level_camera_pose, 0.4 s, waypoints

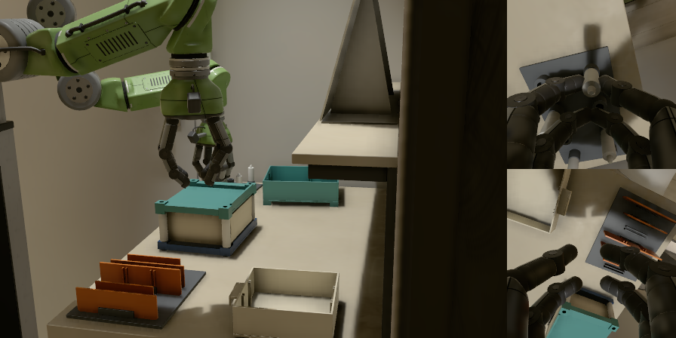R -96 234 887, 0 100 0, -98 0 -18, 21, tips 18 -21 147, 18 16 147, -18 16 147, -18 -18 147. L -106 397 1452, 0 100 0, -82 0 57, 9, tips 19 12 145, 18 -13 145, -18 -4 146, -18 5 146. Base. Camera 447, -1 25 97, 100 2 0
R476559472500600500402500482021t500500500i500500500m500500500r500500500 L473599613500600500418500557009t500500500i500500500m500500500r500500500 B500500500

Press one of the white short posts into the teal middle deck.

R476559472500600500402500482005t500509498i500490497m500490497r500511497 L473598613500600500418500557000t500476487i500536478m500537472r500464473 B501500500
